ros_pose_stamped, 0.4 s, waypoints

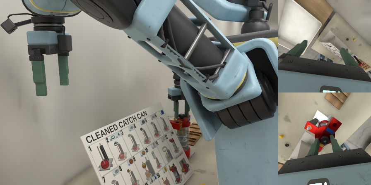R 294 -220 189, 0 0 -100, -70 -71 0, 36. L 402 356 411, 0 0 -100, 40 -92 0, 110. Base. Camera -50 755 515, 48 -85 -21, -87 -49 -2
right_pose: {position: {x: 0.2936, y: -0.2203, z: 0.1892}, orientation: {x: 0.926, y: -0.378, z: 0.000, w: 0.001}}
right_gripper: {position: 0.0360}
left_pose: {position: {x: 0.4017, y: 0.3563, z: 0.4109}, orientation: {x: -0.979, y: -0.202, z: -0.001, w: 0.001}}
left_gripper: {position: 0.1100}
base: {forward: 0.0000, left: 0.0000, turn_left: 0.000}

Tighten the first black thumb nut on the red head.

right_pose: {position: {x: 0.2928, y: -0.2206, z: 0.1893}, orientation: {x: 0.997, y: 0.077, z: 0.000, w: 0.001}}
left_pose: {position: {x: 0.4017, y: 0.3563, z: 0.4112}, orientation: {x: -0.979, y: -0.202, z: -0.001, w: 0.000}}
base: {forward: -0.0002, left: -0.0001, turn_left: 0.000}
